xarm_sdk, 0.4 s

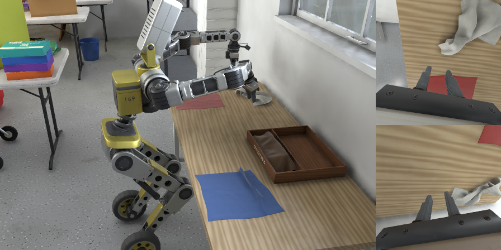R 568 -21 92, 34 18 -92, -19 97 12, 30. L 592 288 137, 0 0 -100, -30 -95 0, 35. Base. Camera -268 -1612 866, 26 85 -47, 96 -30 0
right.set_servo_cartesian([568.1, -21.4, 91.7, 172.4, 21.6, -171.7])
right.set_gripper_position(234)
left.set_servo_cartesian([592.1, 287.6, 136.8, 179.9, -0.1, -17.8])
left.set_gripper_position(272)
base.move(0.0, 0.0, 0.0)

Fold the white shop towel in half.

right.set_servo_cartesian([611.4, 31.4, 65.3, 176.1, 28.1, -160.3])
left.set_servo_cartesian([591.8, 289.0, 136.8, 179.8, -0.2, -17.9])
